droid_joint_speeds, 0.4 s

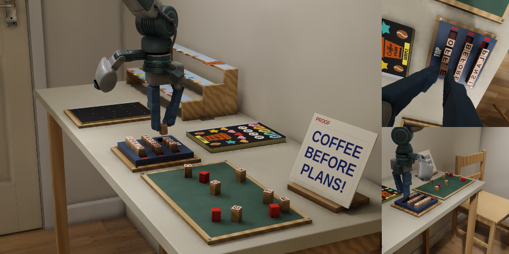R joints -15 65 65 0 50 -55, 707 183 56, 0 0 -100, -94 33 0, 15. Torso joints 266. Camera -233 -922 502, 66 69 -30, 73 -69 0

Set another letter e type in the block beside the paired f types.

[0.00, 0.02, -0.02, 0.00, 0.00, 0.00, 0.88, 0.000]
